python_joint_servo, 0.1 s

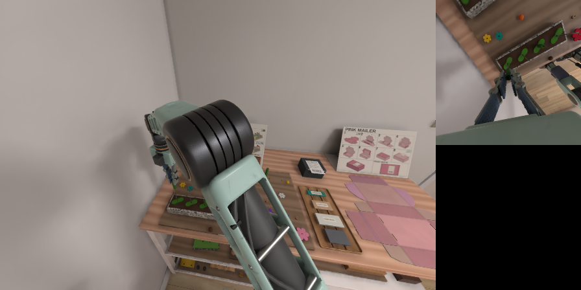R joints -60 36 -13 78 8 66 57, 382 452 223, 0 0 -100, -17 -98 0, 13. Torso joints 387. Base. Camera 5 156 720, 79 19 -58, 23 -97 0
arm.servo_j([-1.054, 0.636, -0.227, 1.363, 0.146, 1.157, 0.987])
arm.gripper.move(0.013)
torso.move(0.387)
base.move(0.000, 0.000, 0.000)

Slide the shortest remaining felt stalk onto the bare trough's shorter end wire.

arm.servo_j([-1.056, 0.647, -0.222, 1.375, 0.151, 1.130, 0.989])
arm.gripper.move(0.009)
